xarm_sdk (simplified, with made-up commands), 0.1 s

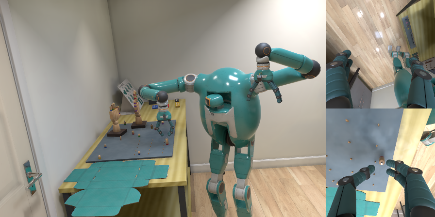R 388 -246 937, 1 -1 -100, -64 77 -1, 25, tips 0 -21 145, 12 21 147, -12 21 146. L 368 349 1178, 0 0 -100, 0 -100 0, 126, tips 0 75 145, 12 -74 147, -12 -74 147. Base. Camera 1792 761 1560, -79 -56 -26, -55 82 -11
right.set_servo_cartesian([388.4, -245.9, 936.6, -179.2, -0.3, -140.3])
right.set_gripper_position(168)
right.move_thumb(0.0, -21.5, 145.1)
right.move_index(11.5, 20.6, 146.6)
right.move_middle(-11.5, 20.6, 146.3)
left.set_servo_cartesian([368.0, 348.5, 1177.7, 179.8, 0.1, -0.1])
left.set_gripper_position(850)
left.move_thumb(0.0, 75.1, 145.4)
left.move_index(11.5, -74.1, 146.5)
left.move_middle(-11.5, -74.1, 146.5)
base.move(0.0, 0.0, 0.0)

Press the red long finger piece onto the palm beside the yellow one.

right.set_servo_cartesian([388.1, -246.3, 936.4, -179.3, -0.2, -140.2])
right.move_thumb(0.0, -20.7, 144.9)
right.move_index(11.5, 20.1, 146.4)
right.move_middle(-11.5, 20.0, 146.3)
left.set_servo_cartesian([368.0, 348.4, 1177.4, 179.8, 0.1, -0.1])
base.move(0.0, -0.1, 0.0)
